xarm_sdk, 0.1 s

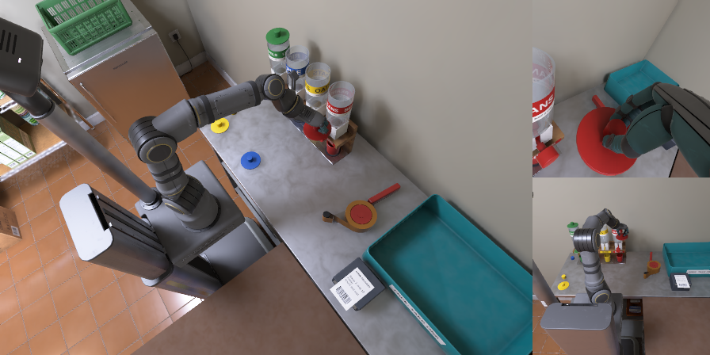R 503 -96 341, 32 10 -94, 29 -96 -1, 16, tips 12 22 104, 19 50 105, 3 51 105. Base. Camera 133 -492 1082, 17 42 -89, 81 -58 -12
arm.set_servo_cartesian([503.2, -95.9, 341.0, -179.7, -19.8, 16.8])
arm.set_gripper_position(167)
arm.move_thumb(12.5, 22.1, 104.2)
arm.move_index(18.6, 50.0, 104.7)
arm.move_middle(3.3, 51.0, 104.8)
base.move(0.0, 0.0, 0.0)

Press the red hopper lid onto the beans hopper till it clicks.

arm.set_servo_cartesian([538.0, -85.1, 391.0, -180.0, -20.3, 26.4])
arm.set_gripper_position(12)
arm.move_thumb(14.9, 47.1, 95.1)
arm.move_index(16.9, 34.0, 98.0)
arm.move_middle(3.4, 42.3, 101.0)
base.move(-0.2, 0.0, 0.0)
